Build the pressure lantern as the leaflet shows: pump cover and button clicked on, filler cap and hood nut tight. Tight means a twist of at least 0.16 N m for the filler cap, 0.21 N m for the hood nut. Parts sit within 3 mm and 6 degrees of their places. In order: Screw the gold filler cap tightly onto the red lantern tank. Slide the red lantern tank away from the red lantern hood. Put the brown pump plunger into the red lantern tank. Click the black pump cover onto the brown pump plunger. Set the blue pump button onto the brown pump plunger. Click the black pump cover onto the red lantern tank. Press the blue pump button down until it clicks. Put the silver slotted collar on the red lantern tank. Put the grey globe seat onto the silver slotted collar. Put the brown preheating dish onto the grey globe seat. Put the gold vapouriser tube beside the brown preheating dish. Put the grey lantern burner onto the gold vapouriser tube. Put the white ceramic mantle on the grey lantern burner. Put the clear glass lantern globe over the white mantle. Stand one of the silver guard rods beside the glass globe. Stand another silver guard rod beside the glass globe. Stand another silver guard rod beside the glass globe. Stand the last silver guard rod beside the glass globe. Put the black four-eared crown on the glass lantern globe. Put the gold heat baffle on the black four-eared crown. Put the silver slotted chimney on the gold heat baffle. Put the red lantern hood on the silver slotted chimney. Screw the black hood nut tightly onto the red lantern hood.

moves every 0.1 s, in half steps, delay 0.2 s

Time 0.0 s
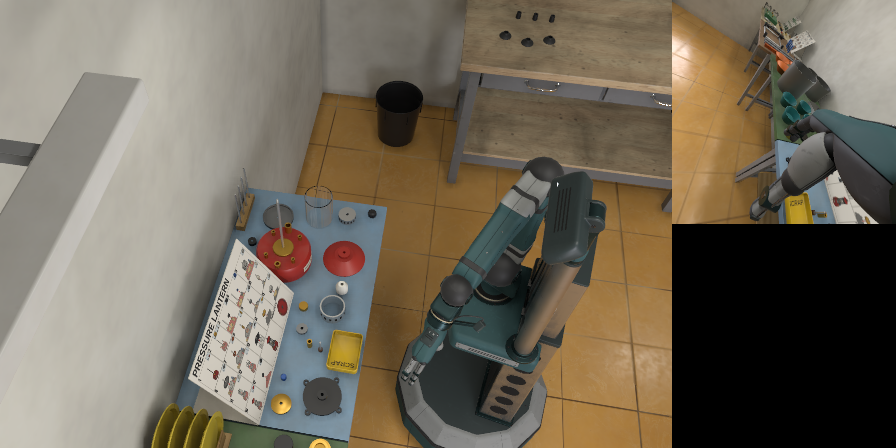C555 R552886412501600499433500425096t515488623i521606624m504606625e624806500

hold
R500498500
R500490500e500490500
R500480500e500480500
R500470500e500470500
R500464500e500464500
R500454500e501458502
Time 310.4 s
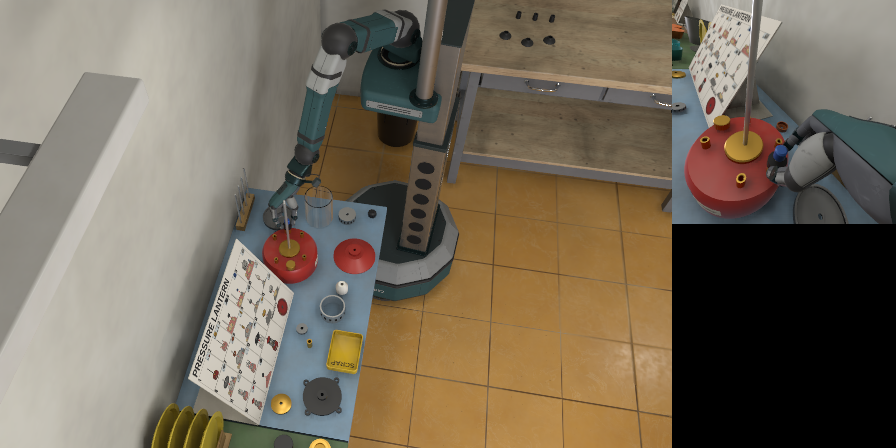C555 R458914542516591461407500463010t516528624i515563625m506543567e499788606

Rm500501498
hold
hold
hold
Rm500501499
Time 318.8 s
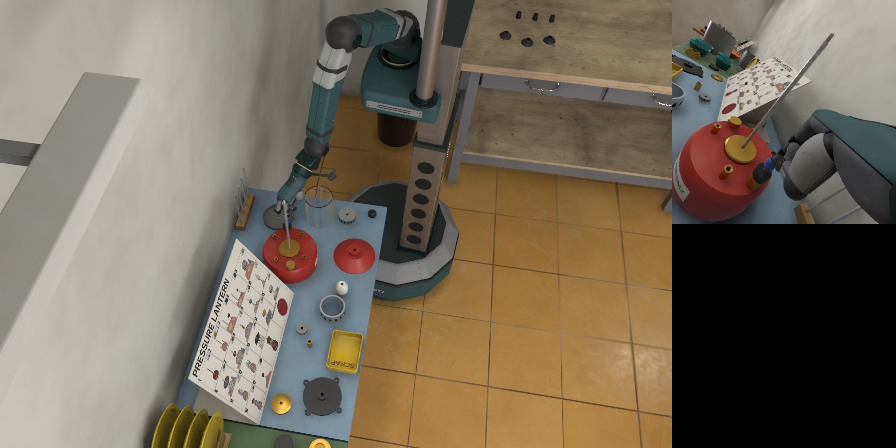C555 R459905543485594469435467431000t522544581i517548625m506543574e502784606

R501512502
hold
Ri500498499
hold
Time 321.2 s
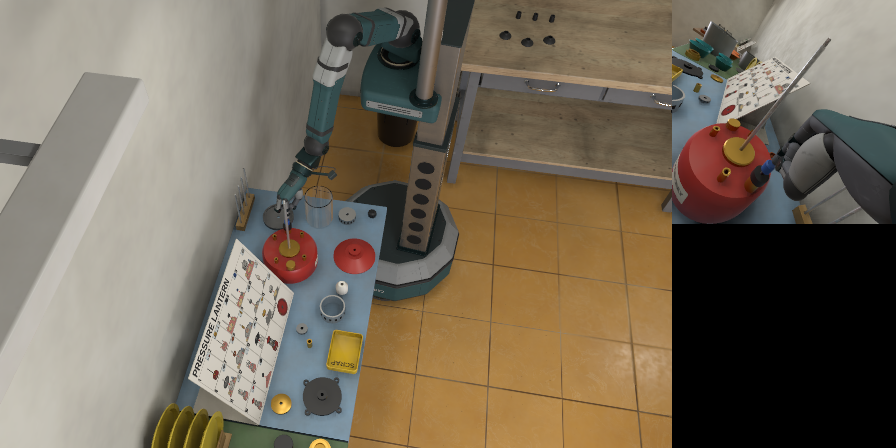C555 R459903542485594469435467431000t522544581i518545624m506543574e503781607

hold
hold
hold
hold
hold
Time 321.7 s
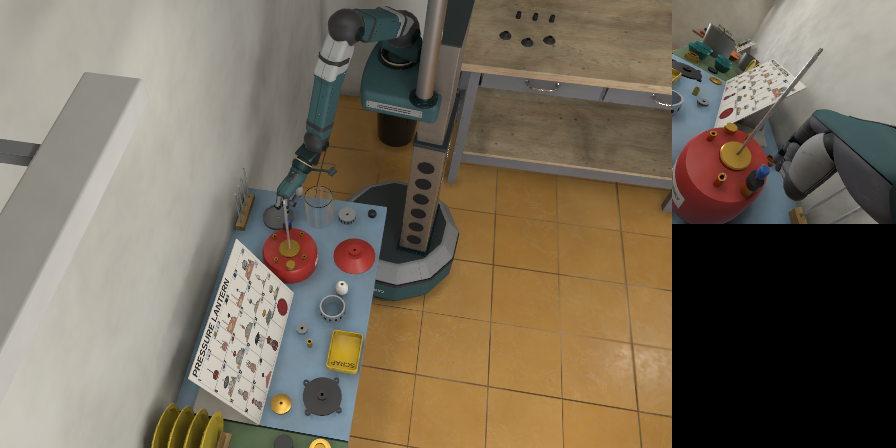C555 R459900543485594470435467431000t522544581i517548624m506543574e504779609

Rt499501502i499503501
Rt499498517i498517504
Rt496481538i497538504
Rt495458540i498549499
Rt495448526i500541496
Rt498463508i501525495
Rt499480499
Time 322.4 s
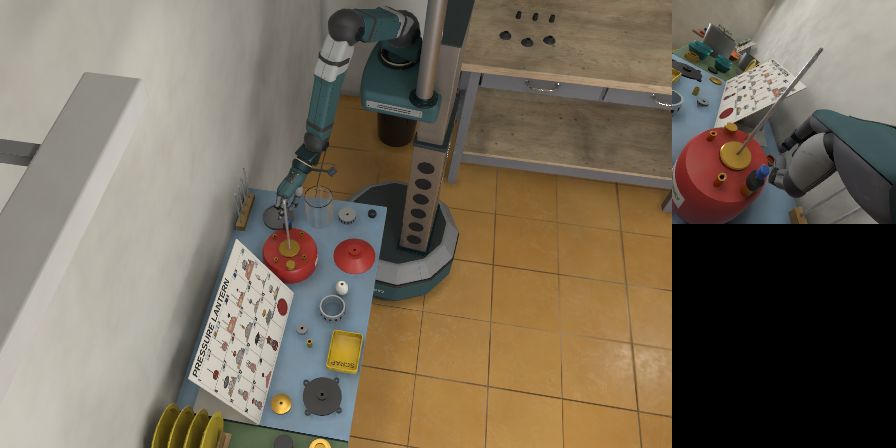C555 R459900543485594470435467431018t518529616i514580629m506543574e504779609

Rt500492498
hold
hold
R500500500501502497500t500512501i500487501
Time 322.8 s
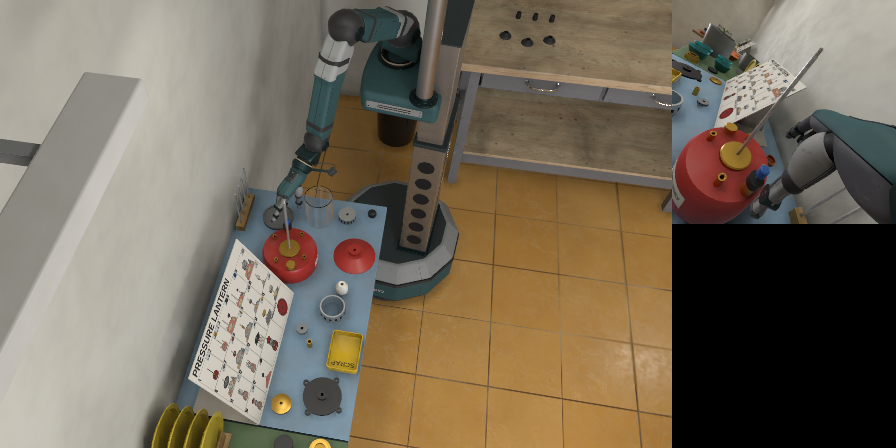C555 R459900543485594470435467431070t515489623i515604624m506543574e504779609

R499500498504502494500t500511501
R496502497505506487500t500514500i500487500
R496504497508508480500t500511500i500490500
R495508498510512475500t500513500i500488500
R494506496511514472500t500514500i500488500
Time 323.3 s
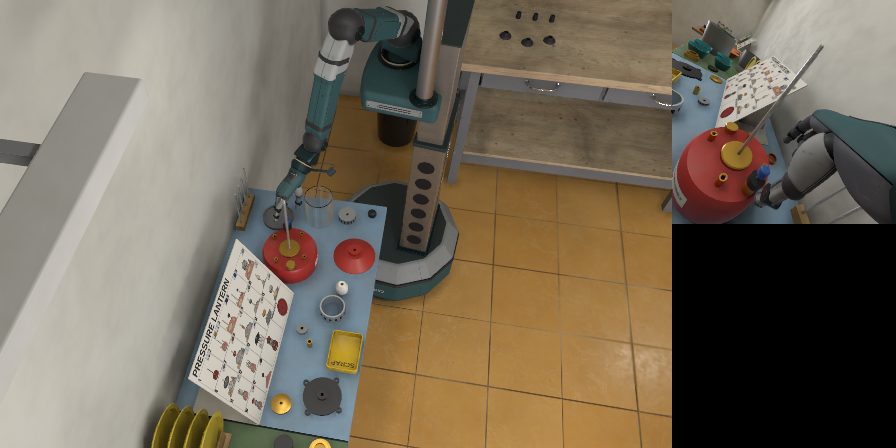C555 R459900542489595472433471432052t516500624i515590625m506543574e504779609

R496508496512514474500t500512500i500489500
R496510496511512477500t500510500i500488500
R496514497509510482500t500509500i500495500
R497516499507508488500t500508500i500494500
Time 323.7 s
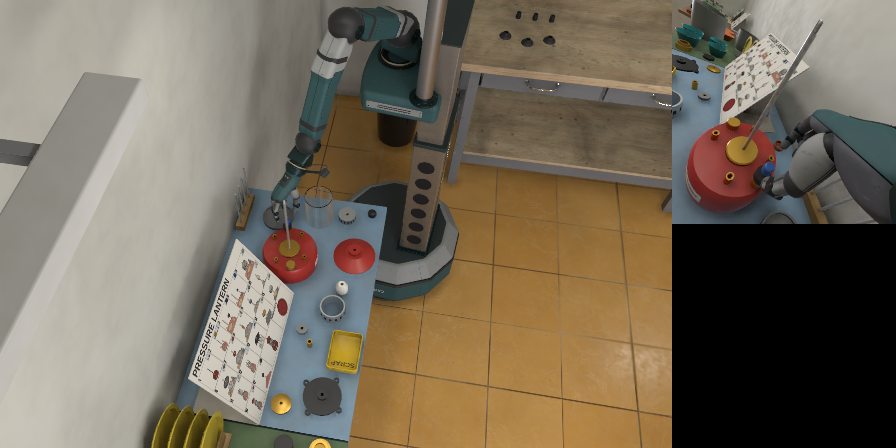C555 R458902542504598479423489437030t515515624i515577625m506543574e504778609

R498518501t500501500i500495499
R500522500t500507498i501487497m500500498
R500520500500500500500t500502499i500496499m500501500
R500516500t501511498i501491498m500500498
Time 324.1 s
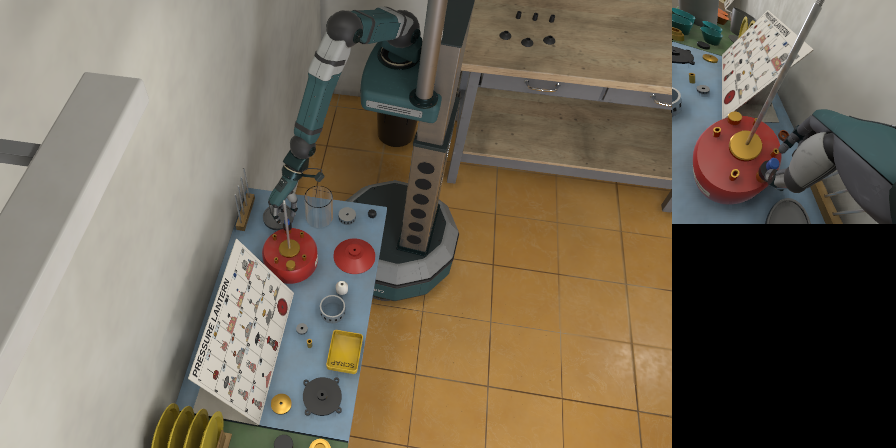C555 R458905541512598483419500441017t515524624i516568625m506543574e503781608

R500508500t500500501i500502501m500500501
Rt501508498i501493498m500500498
Rt499495502i499508502m500500501
Rt499496501m500500501
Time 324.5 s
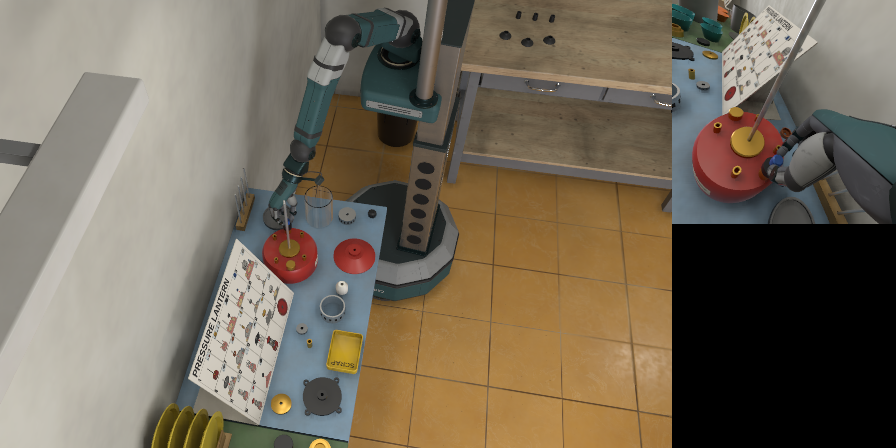C555 R458908541512598483419500441007t516530623i516560624m506543573e502783607

Rt499495502i498509502
Ri499503500
Rt500507500i500494500
Ri500494500
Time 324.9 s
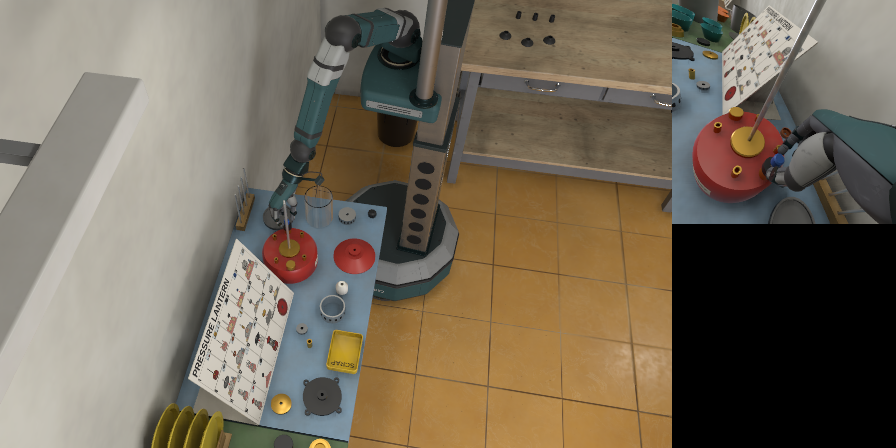C555 R458908541512598483419500441014t515527625i515568626m506543574e502783607

Rt500508499i500494500
Rt500506500i501493500
Rt500505500
Rt500502499i500496499
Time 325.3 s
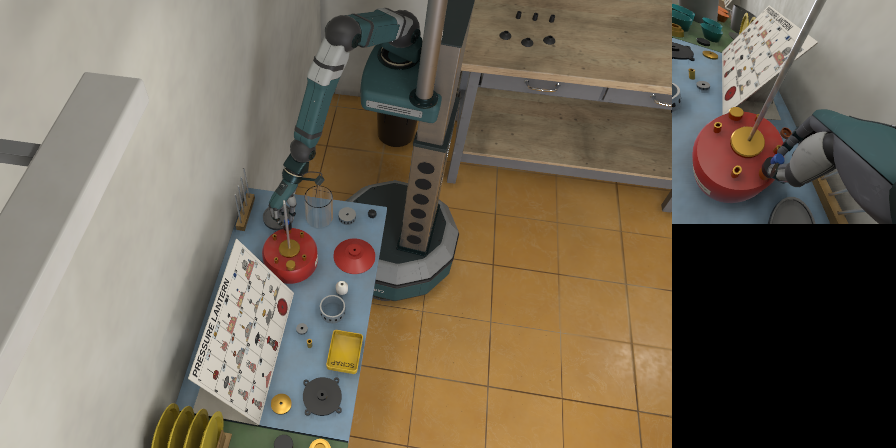C555 R458908541512598483419500441006t515533625i515563626m506543574e502783607

Rt501507497i501493497m500500498
Rt501509496i501491496m500500497
hold
R501490502t501510497i502491497m500500497
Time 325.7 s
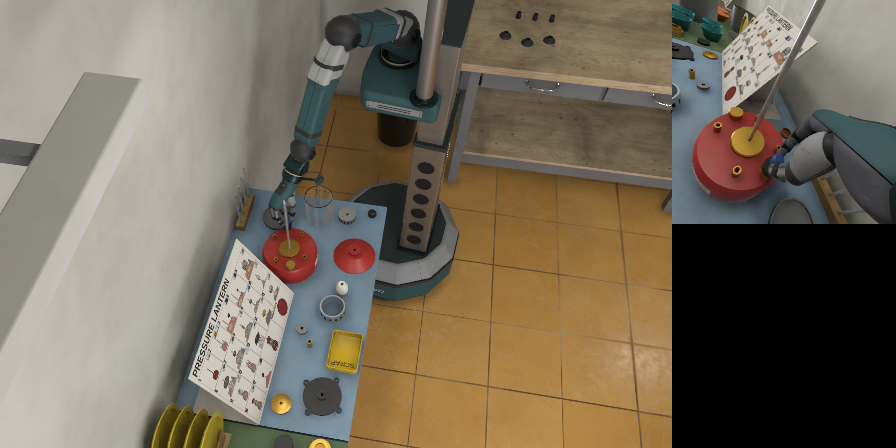C555 R458908541512598483419500441004t515533625i515561626m506544574e502783607

R501482502m500500497
R500476500m500500497
R500478500
R500482500m500500497
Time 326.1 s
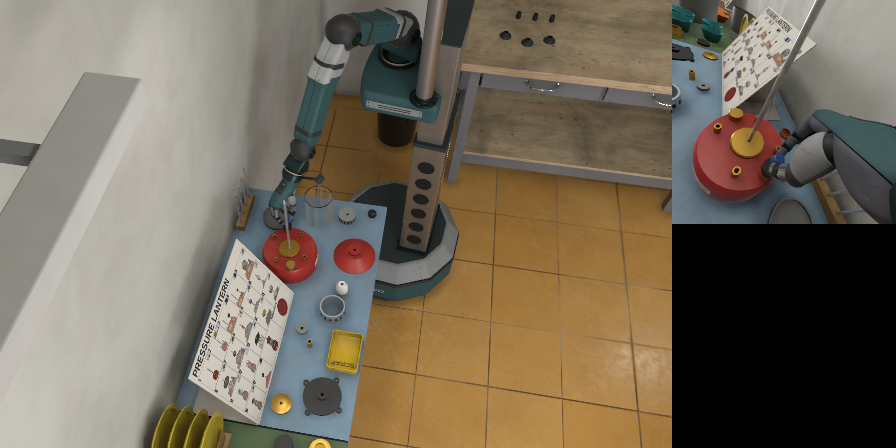C555 R458907541512598483419500441003t515534624i516560625m506544570e502782608

R500488500
hold
Rm500500497
hold
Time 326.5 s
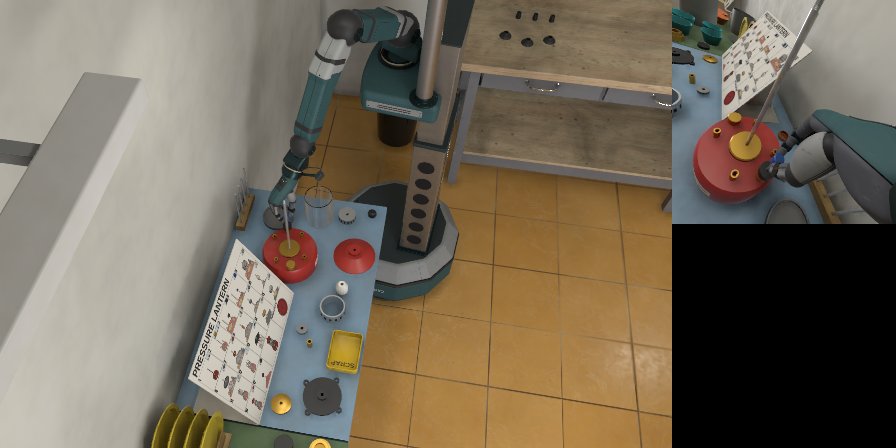C555 R458903541513598484419500441003t515534624i516560625m507544567e503779609

hold
R500504500m500501498
R500512500
R501518502
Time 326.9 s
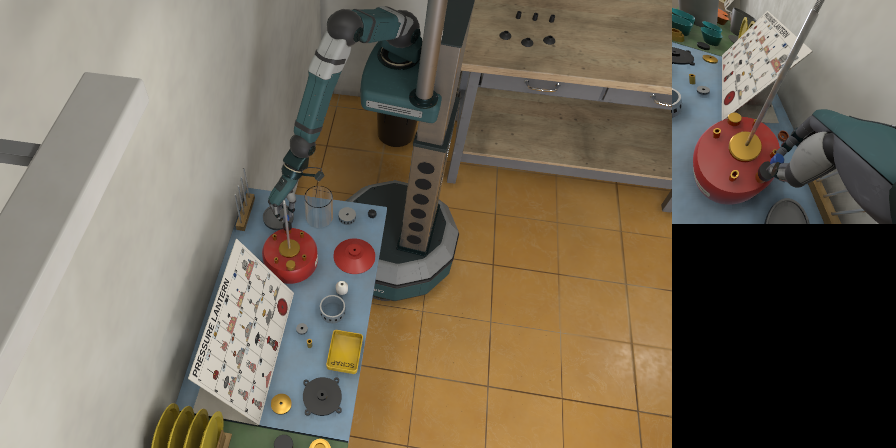C555 R458903541513598484419500441004t515534624i516560625m507544564e503779609

R501522502
R501520502
R500514500t502510498
hold
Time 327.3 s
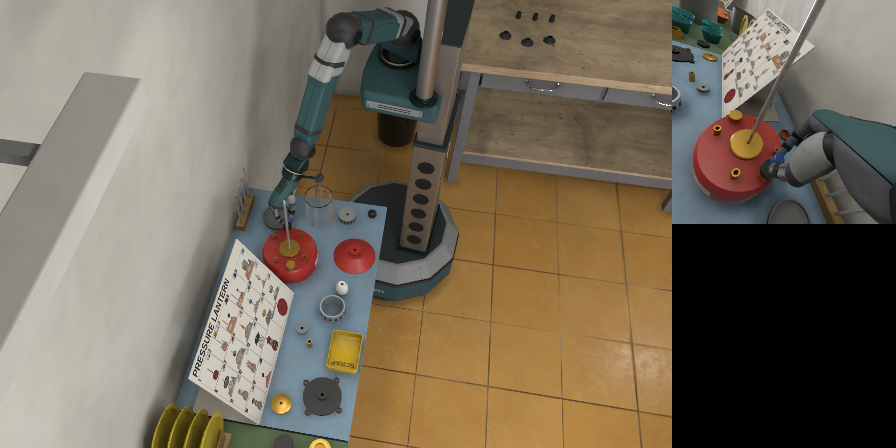C555 R458907541512598483419500441004t515534624i516560625m507545562e502782608

hold
R501500502
hold
hold
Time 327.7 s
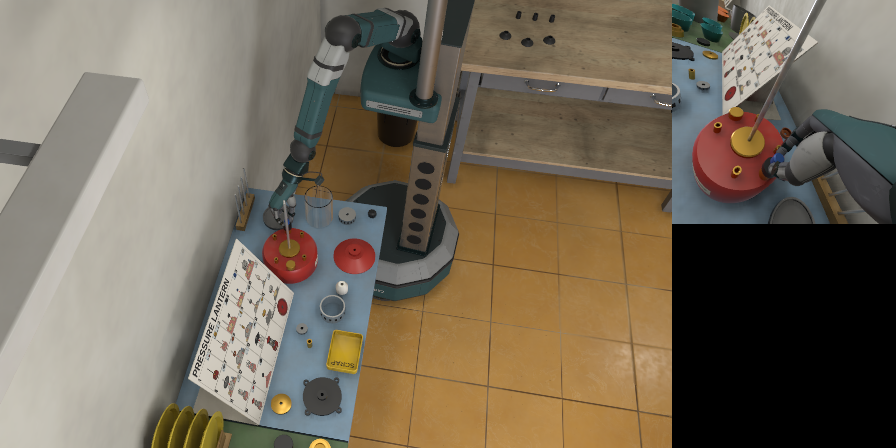C555 R458908541512598483419500441004t516534625i516560625m507545562e502783607

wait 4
Rt501505499i500495499
R500498500t500501500i500499500
Rt500498500i500502500
R500494500t500496500i500504500
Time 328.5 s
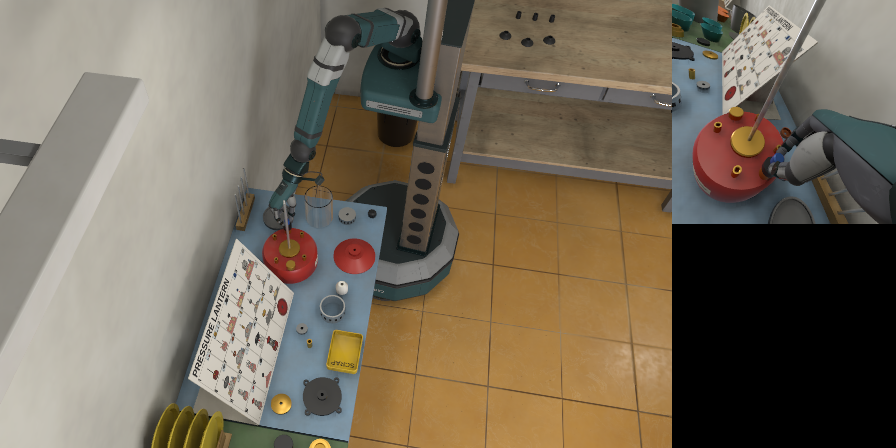C555 R458908541512598483419500441004t516534625i516561625m507545562e502783607

R501488502t500488499i500510499m500500502
R505478502497502499500t500477499i500523499m500497504
R522464505496504497500t500469500i500531500m500499508
R543454506493506495500t500474500m500499507
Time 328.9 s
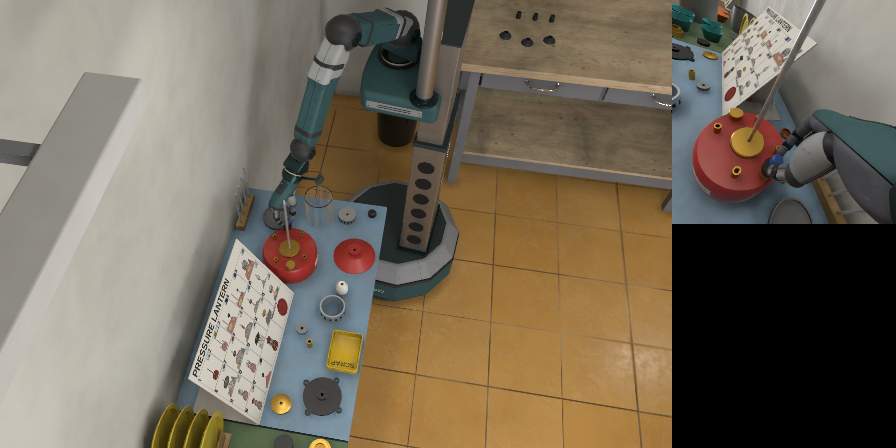C555 R458907541512598483419500441011t516529625i516565625m507545563e502782607

R571466499491506491500i500513500m500500506
R590488484489504487500m500500504
R592510457489500487500i499501500
R582520431490496489500m500501502
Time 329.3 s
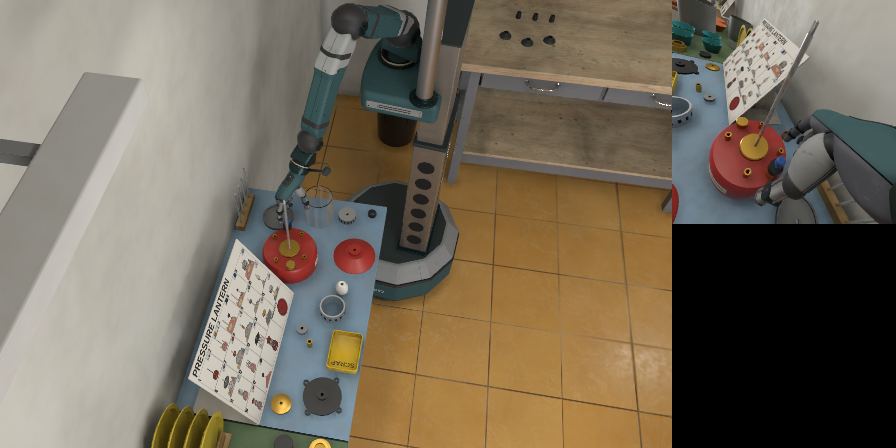C555 R466900542515596478417500444056t515498625i516596626m507543571e507775610

R563526411492494493500
R549526400492494493500
R538528396493494495500
R533530395491496495500
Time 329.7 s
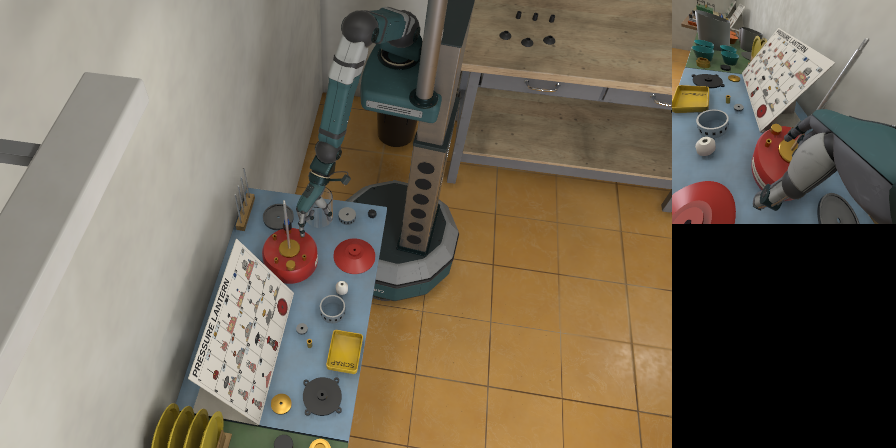C555 R483903529522593472418503442059t515496624i515597626m507544574e514778603

R526536395491496495500
R526542398492496497500
R525548401492496497500
R525552405489498496500
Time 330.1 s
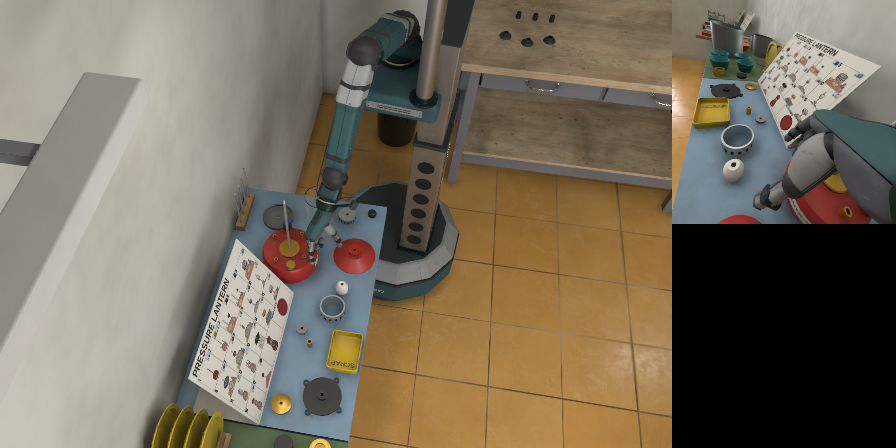C555 R489909508527591469420503440059t515496624i515597626m507544574e517792593

R520552414489500496500
R518548429490500498500
R511536450493500499500
R506524471493502499500
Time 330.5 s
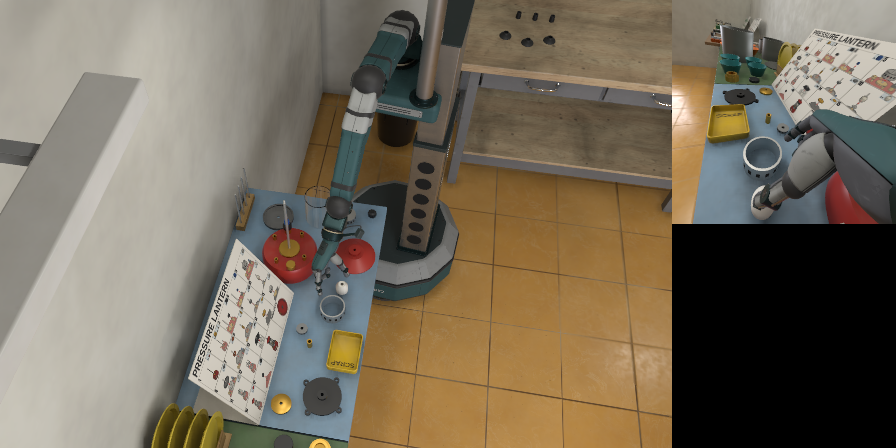C555 R495919488530589465422502438059t515496624i515597626m507544574e520811586

hold
R498504496
R497500499500500500500
hold
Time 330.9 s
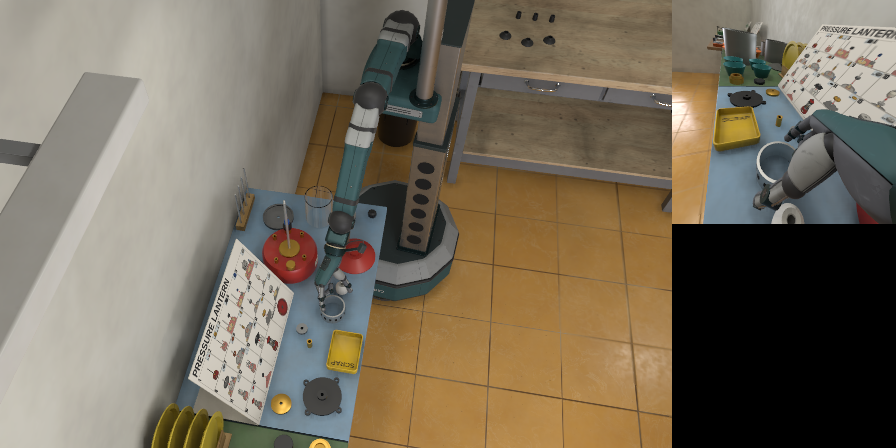C555 R497925481531587461421500438059t515496624i515597626m507544574e522823585

hold
hold
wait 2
R493504495
R486510489500502500500
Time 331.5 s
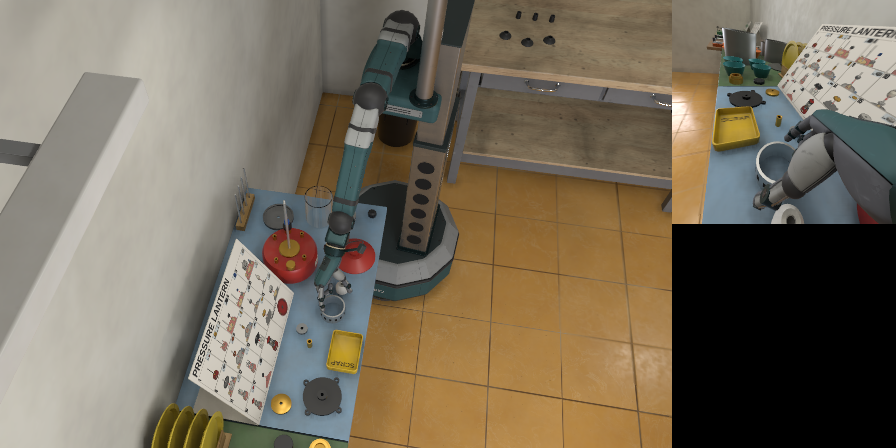C555 R496925481531587461421500438059t515496624i515597626m507544574e522823585

R484524490
R488532493
R492528497
R496518500
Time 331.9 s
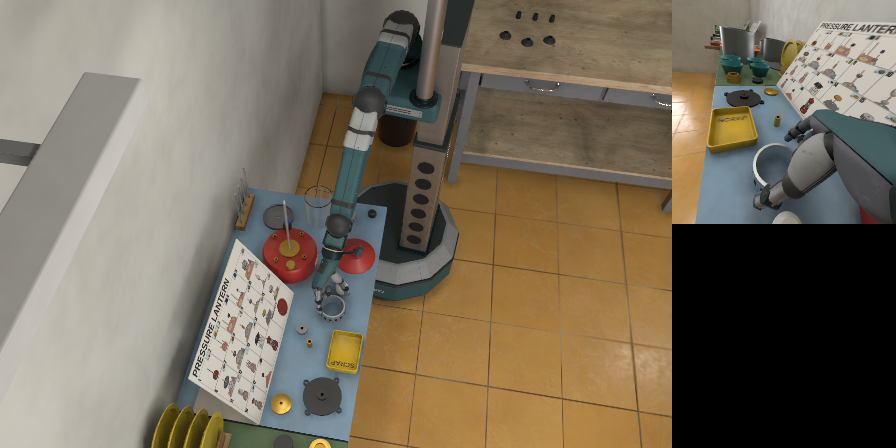C555 R494927479531587461421501439059t515496624i515597626m507544574e521828585

R498510501
hold
hold
hold
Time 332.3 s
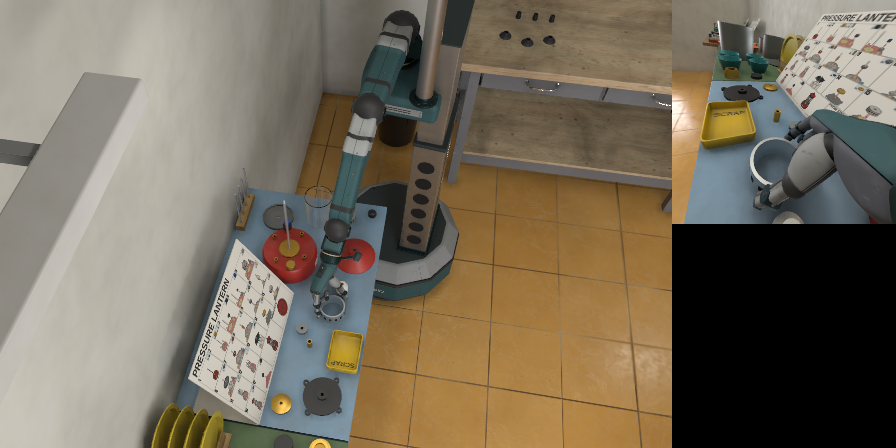C555 R493932479531587461421500439059t515496624i515597626m507544574e521834585

Rt500505500i500496500
hold
Ri500496500
Rt499504500i500496500
Rt499504500i500496500
Rt500504500i500496500
Rt500499500i500501500
Rt500504500i500496500m500500499
Rt500510500i500490500m500500497
Rt501514500i501486500
R500494500m500500497
R501482502t501515500i501486500m500500497
R498460501m500500497
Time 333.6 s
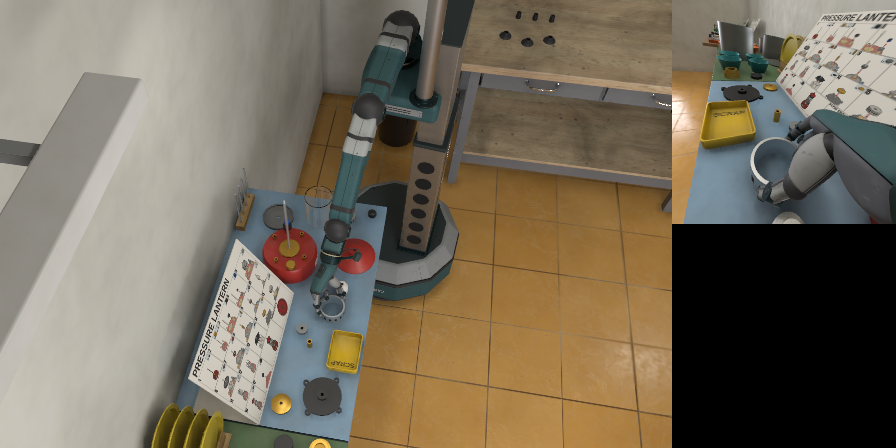C555 R493932479530587461421500439047t515504624i515589625m507544572e521834585

R496436502m500500497
R487416504500502500500t500514500m500500497
R477402512500504500500
R469396520500506500500m500500497
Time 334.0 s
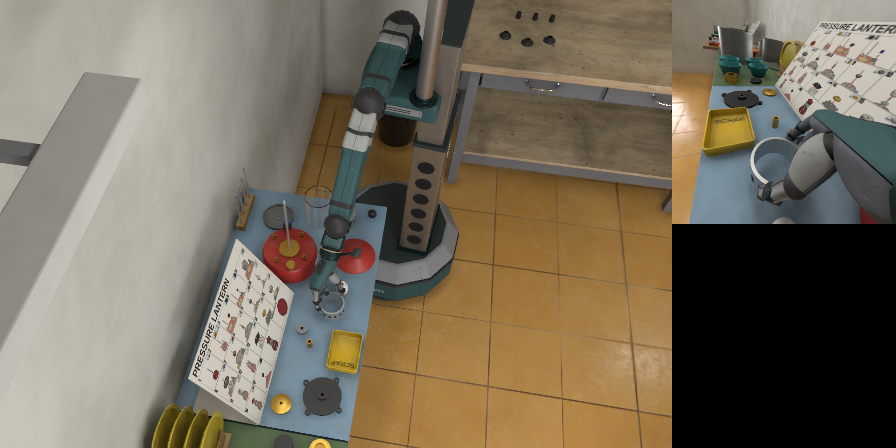C555 R493925479530587461421500439047t515505624i515589625m507544568e520826585

R467396528500506500500
R470398535502506499500i501486500m500500497
R472398538502506499500
R474398542500506500500
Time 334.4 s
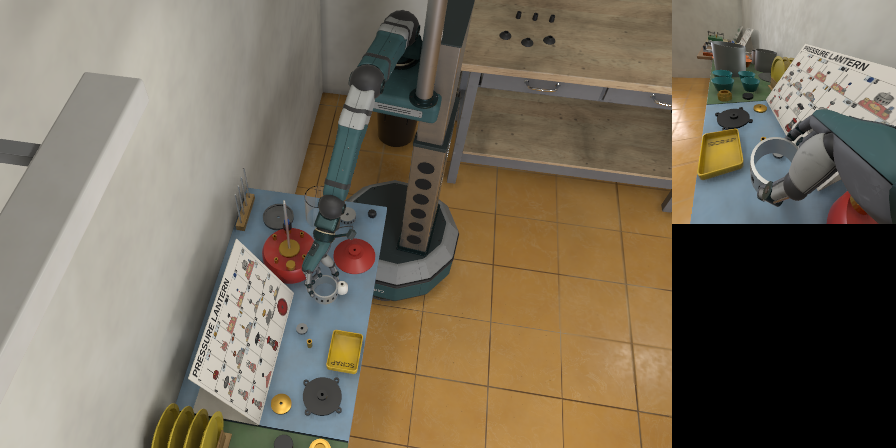C555 R487905482529586459418500442047t515505624i515589625m507544565e518806588

R477398545500506500500
R478400546502506499500
R479400548502506499500
R477402549502506499500
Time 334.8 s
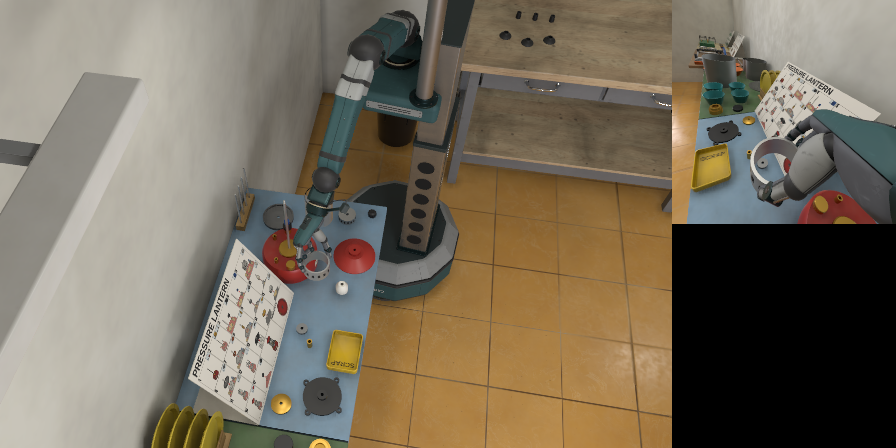C555 R482884491527586457416499446047t515505624i515589625m507544563e518787595

R476402552502506499500
R474406555502508499500
R471408559500508500500
R463418565500510500500
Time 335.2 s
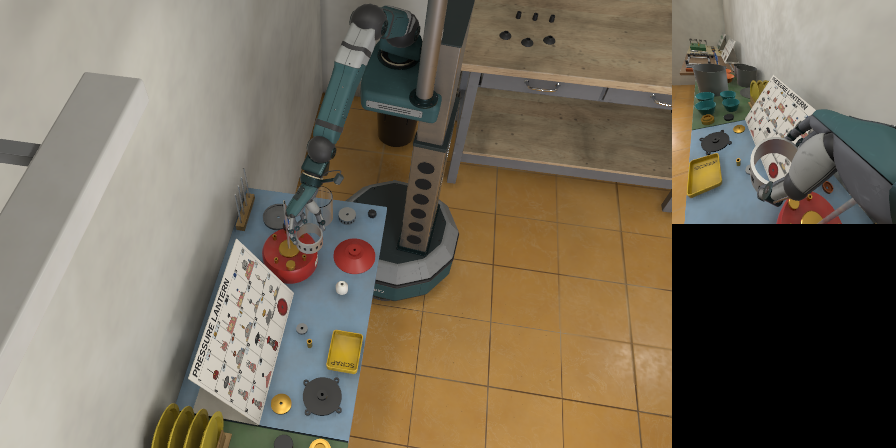C555 R477864501525586457414500450047t515505624i515589625m507544563e519771606

R454436574502512499500
R446464576502514499500
R444496568502514499500
R453516550500510500500
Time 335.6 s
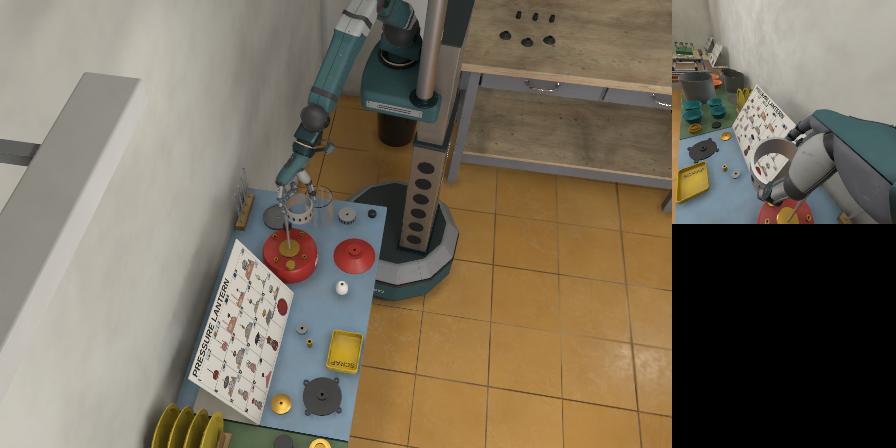C555 R470848514522586455410500456047t515505624i515589625m507544563e521759618

R467520532501506502500
R482516518500504500500
R491506509500502500500
R497502504
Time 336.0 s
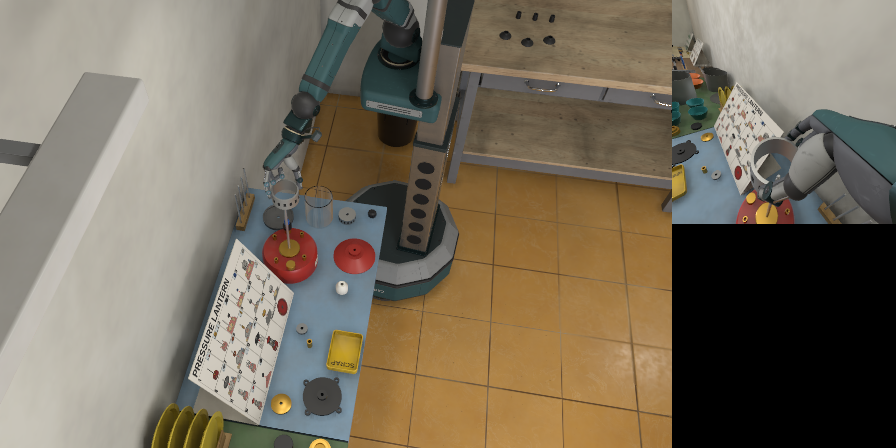C555 R461849524518587453407500463047t515505624i515589625m507544563e519757623

hold
R500500500
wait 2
Rt502514500m500501499
hold
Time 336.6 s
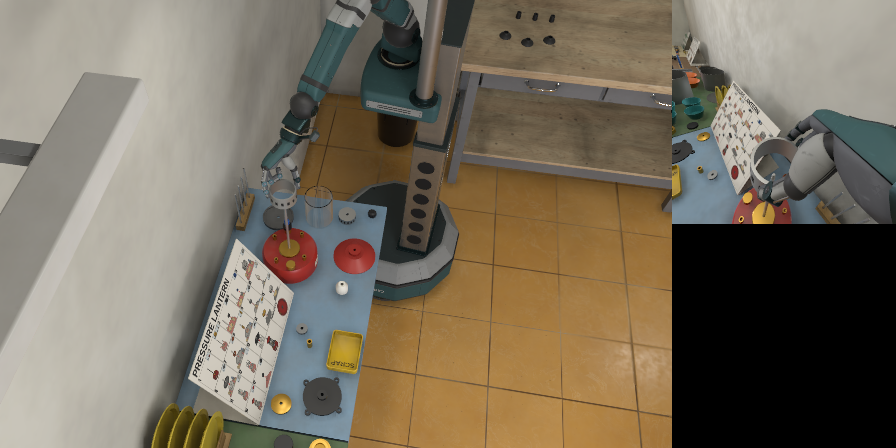C555 R460850525518587453407500464047t515505624i515589625m507544563e518757623

hold
R501502502
R501506502
R501510502
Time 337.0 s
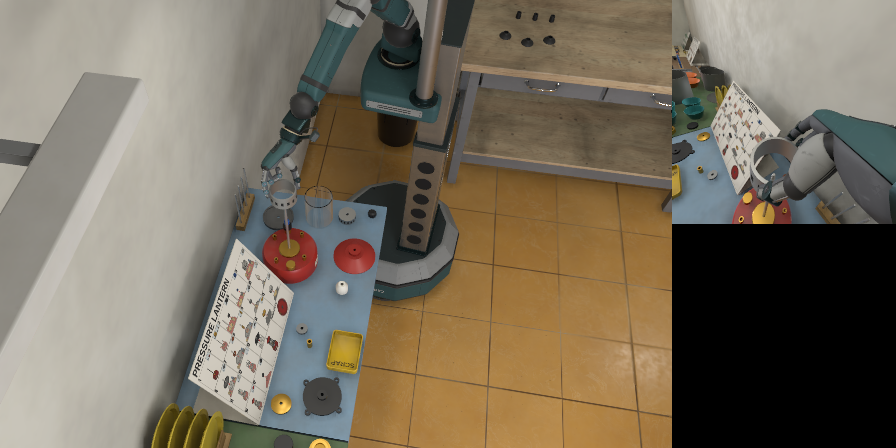C555 R460850525518587453407500464047t516505625i515588625m507545562e518757623

R501512502
R501514502
R500516500
R500524500
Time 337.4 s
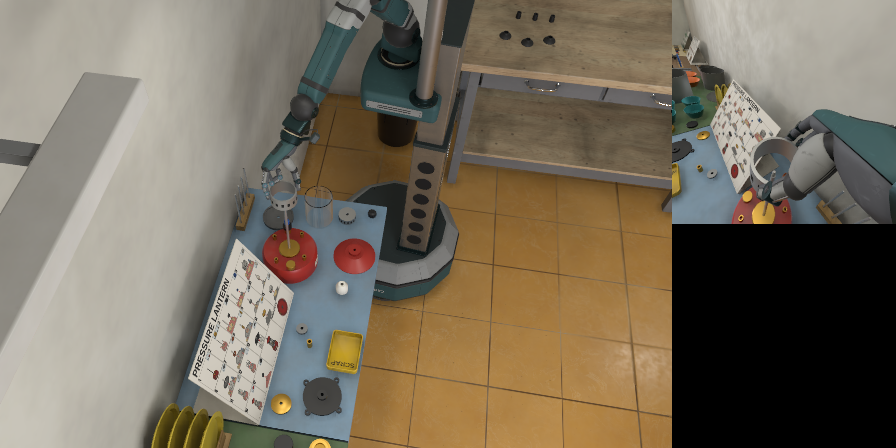C555 R460852525518587453407500464047t516505625i515588625m507545562e518757622

R500536500
R500556500
R500570500
R500578500
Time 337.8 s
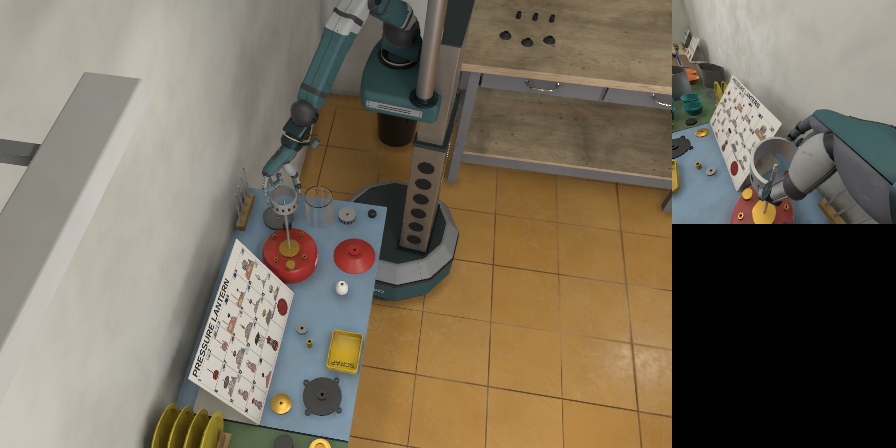C555 R460858525518587453407500464047t516505625i515588625m507545562e516759620

R501580502
R501580502
R500580500
R498578501
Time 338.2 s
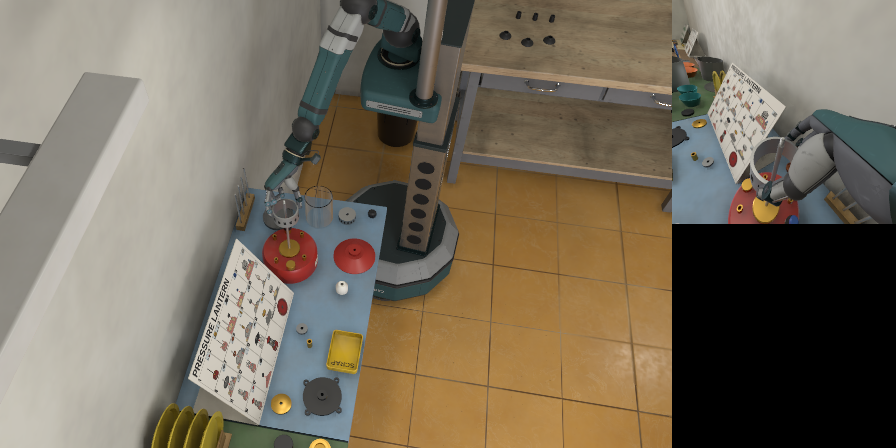C555 R460874525518587454407500464047t516505625i515588625m507545562e512766614

R498580501
R499580503t500514500
R501580502
R501578502
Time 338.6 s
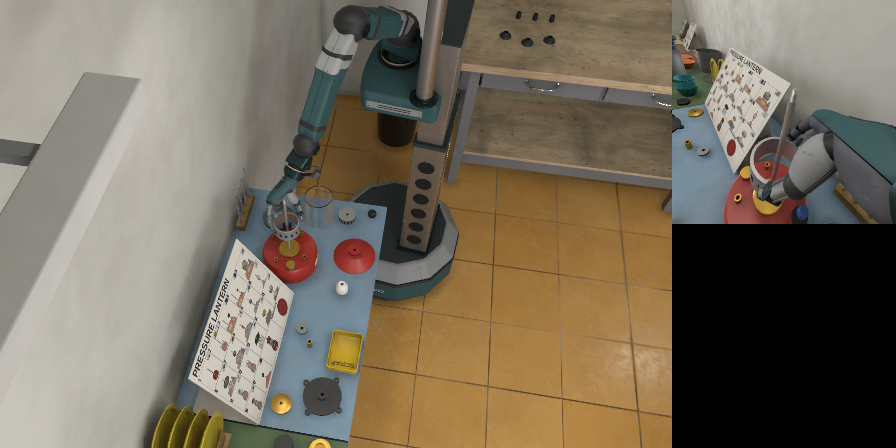C555 R460891525518587454407500464047t516505625i515588625m507545562e508776608

R500576500
R498564501
R498548501
R499532503
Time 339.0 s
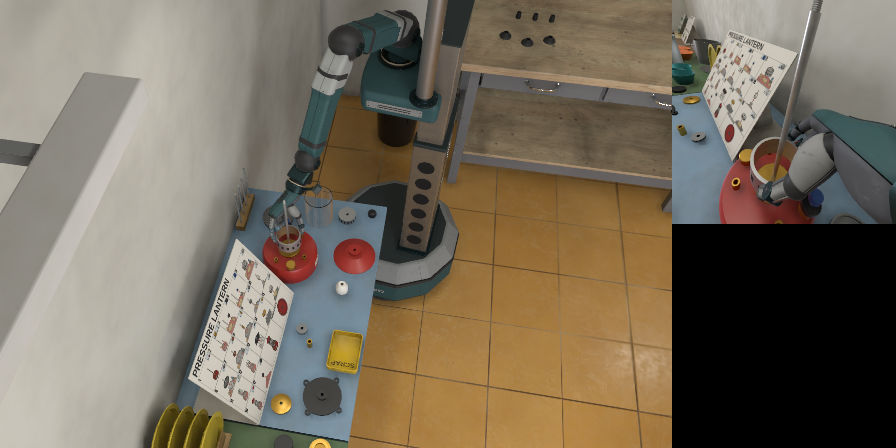C555 R460907525518587454407500464047t516505625i515588625m507545562e504787603

R501522502
R501516502
R500514500
hold
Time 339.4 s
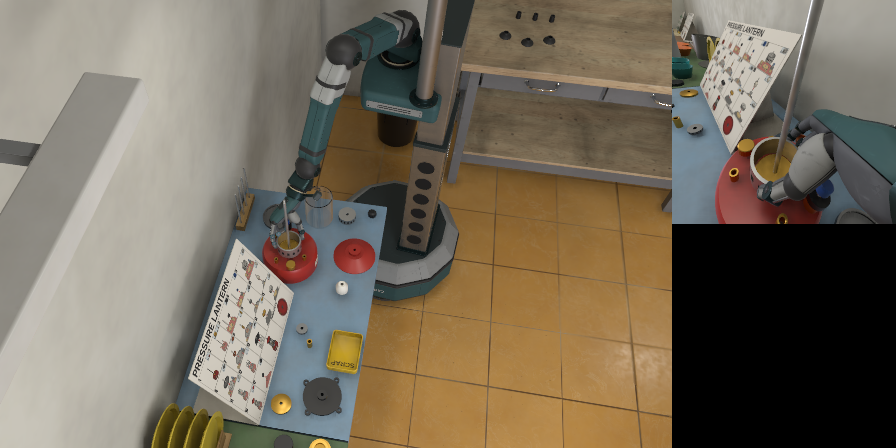C555 R460913525518587453407500464047t515505625i515588625m507545562e503794601

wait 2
Rt500511500i501489500
R499498503t500504500i500496500
R501496502t500499500i500501500
R500494500t500497500i500503500
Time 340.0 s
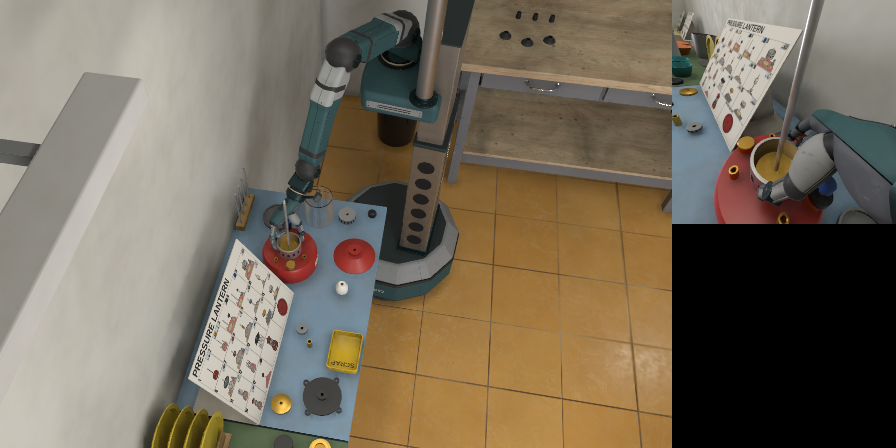C555 R460915525518587453407500464047t515504624i515589625m507545562e502795600

R501488502t500495500i500505500
R499478507t500493500i500507500m500499505
R495458522502498504500t500495500m500498507
R494444541504498507500t500498500i500502500m500498508
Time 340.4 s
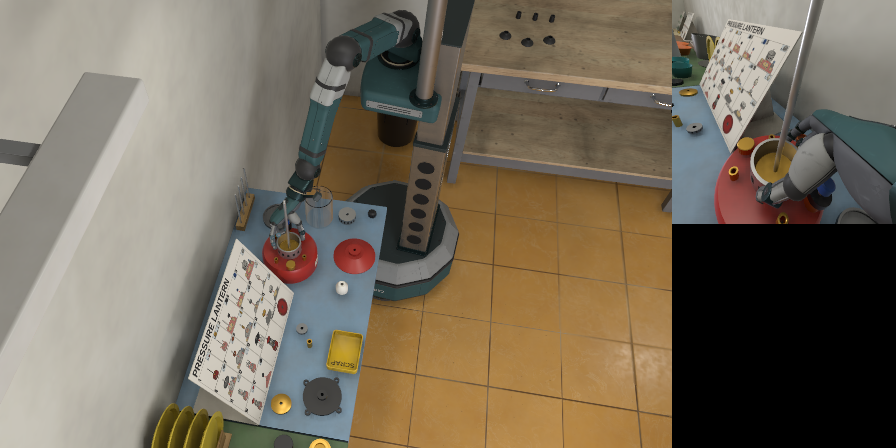C555 R460913525518587453407500464052t515501624i515592625m507545562e502794600

R488450562504498509500m500500506
R484468571506500508500m500501505
R482488558505500506500
R487500537503502505500
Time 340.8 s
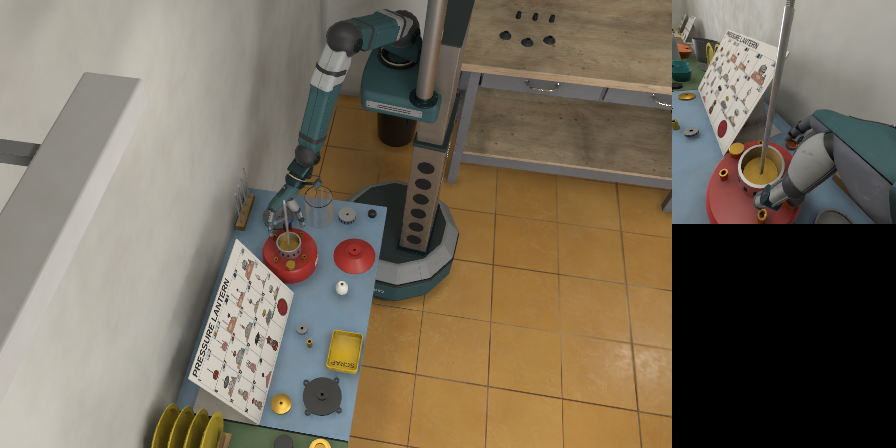C555 R458904533515588455407497463058t515497624i515597625m507543571e503784606

R493504517
hold
R498500501502500499500
hold
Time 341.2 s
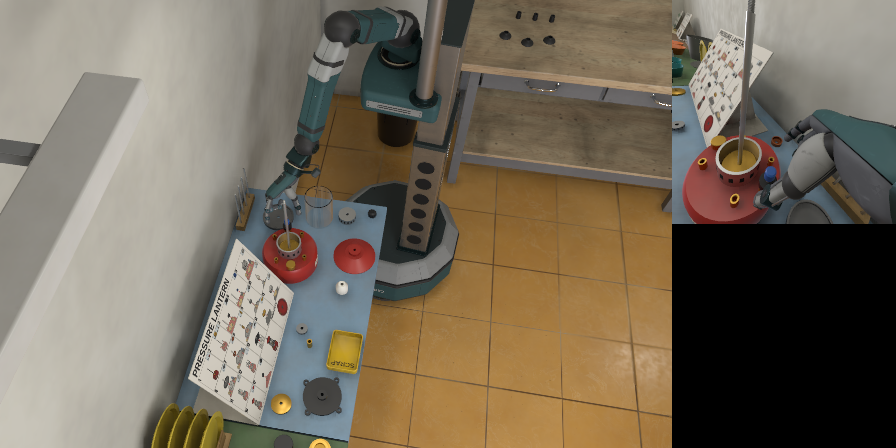C555 R456903542511589457407494464058t515497624i515597625m507544574e501781609

hold
hold
Rt500499500i501502500m499500505
Rt500496500i503505500m499501521
Rt500493499i505507499m498528544
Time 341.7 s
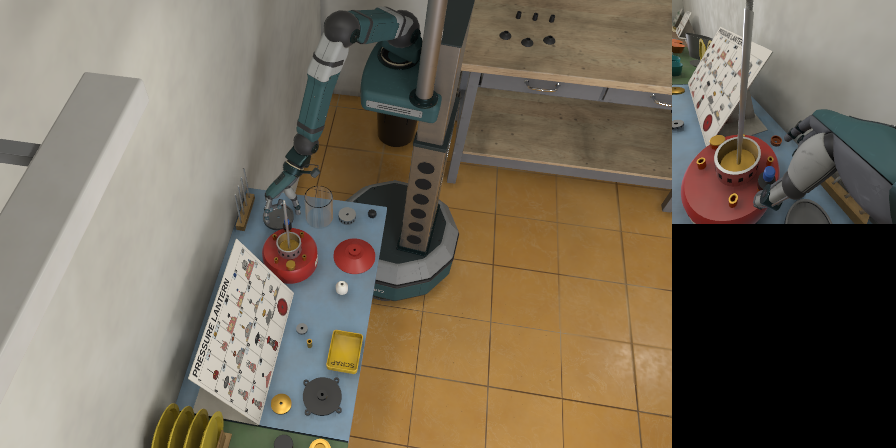C555 R455903542511590457407494463058t515497624i515597625m507544574e501781609

Rt500493499i505507499m498554545
Rt500495499m499553529
Rm500539508
Rm500518500
